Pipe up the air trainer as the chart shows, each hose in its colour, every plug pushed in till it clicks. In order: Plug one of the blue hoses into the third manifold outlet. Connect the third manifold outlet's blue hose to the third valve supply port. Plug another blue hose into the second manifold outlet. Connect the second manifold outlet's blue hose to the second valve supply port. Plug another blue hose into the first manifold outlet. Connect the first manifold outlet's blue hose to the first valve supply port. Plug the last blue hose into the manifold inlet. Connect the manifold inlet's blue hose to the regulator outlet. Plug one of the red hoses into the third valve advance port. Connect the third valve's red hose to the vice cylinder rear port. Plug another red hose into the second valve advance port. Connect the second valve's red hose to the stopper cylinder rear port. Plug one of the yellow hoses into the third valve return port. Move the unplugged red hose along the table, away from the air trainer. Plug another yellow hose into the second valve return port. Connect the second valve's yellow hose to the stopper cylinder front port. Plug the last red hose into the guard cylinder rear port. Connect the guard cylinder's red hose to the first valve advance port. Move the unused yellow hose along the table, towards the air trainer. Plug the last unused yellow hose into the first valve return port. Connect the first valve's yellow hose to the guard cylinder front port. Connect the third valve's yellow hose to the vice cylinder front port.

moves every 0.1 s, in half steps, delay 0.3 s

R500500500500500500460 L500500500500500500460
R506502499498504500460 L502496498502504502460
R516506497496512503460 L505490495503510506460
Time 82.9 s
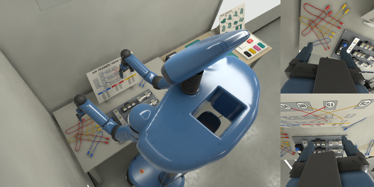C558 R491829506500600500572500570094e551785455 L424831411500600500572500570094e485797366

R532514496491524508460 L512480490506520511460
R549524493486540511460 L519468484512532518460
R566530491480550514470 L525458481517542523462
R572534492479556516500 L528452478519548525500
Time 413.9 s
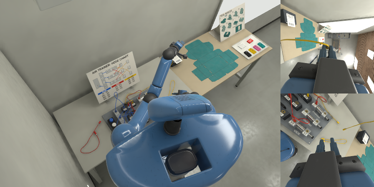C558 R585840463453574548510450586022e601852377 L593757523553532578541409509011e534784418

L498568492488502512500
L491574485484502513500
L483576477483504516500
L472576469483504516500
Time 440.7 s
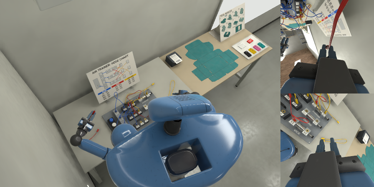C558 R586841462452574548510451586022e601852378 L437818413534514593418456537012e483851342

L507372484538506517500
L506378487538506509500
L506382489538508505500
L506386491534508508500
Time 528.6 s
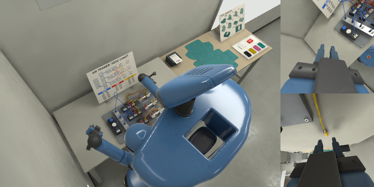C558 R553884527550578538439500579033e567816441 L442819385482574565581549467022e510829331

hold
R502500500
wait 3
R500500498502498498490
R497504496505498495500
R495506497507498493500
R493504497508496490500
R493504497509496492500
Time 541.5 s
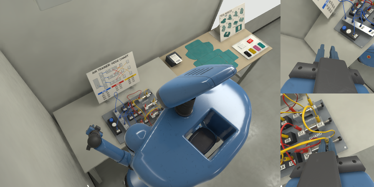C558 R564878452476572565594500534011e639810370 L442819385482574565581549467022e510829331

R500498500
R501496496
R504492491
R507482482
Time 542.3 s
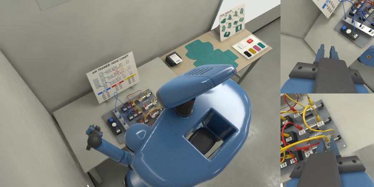C558 R565876450476572565594500534022e643809372 L442819385482574565581549467022e510829331

R504428497511496496511
R499420516527490493500
R497412535545484491500
R497408549553488492500
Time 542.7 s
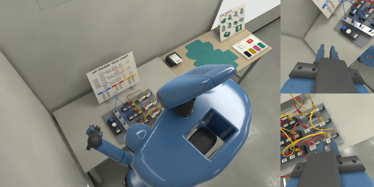C558 R567865444476572566594500535022e655803385 L442819384482574565581549467022e510829331

R499408557554496494500
R501420557548504495500
R501434547540508496500
R502454534530508496500
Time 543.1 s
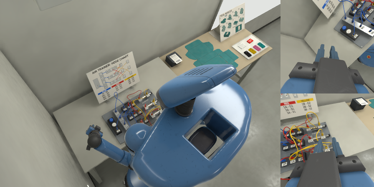C558 R566846451473552581590483541033e660800396 L442819385482574565581549467022e510829331

R502472522520506498500
R502488512
R501496504504500499500
R500498500502500500500
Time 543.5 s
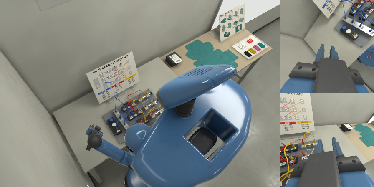C558 R567832461478526594590469530033e656803385 L442819384482574565581549467022e510829331

R500500500
hold
hold
hold
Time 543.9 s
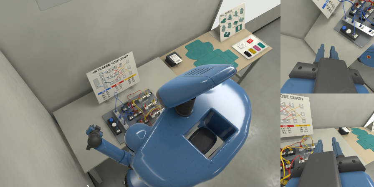C558 R567830463479522595591468527033e655804385 L442819385482574565581549467022e510829331

hold
hold
hold
hold
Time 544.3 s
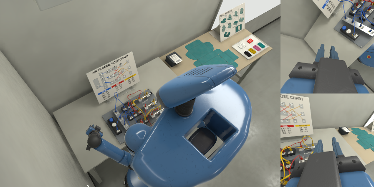C558 R567830463479522595591468527033e655804384 L442819384482574565581549467022e510829331

hold
hold
hold
hold
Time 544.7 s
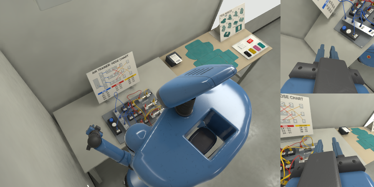C558 R567830463479522595591468527033e655804384 L442819385482574565581549467022e510829331

hold
hold
hold
hold
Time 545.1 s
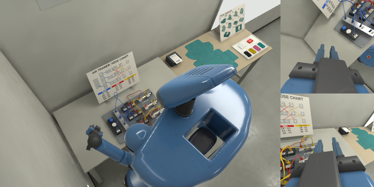C558 R567830463479522595591468527033e655804384 L442819384482574565581549467022e510829331

done
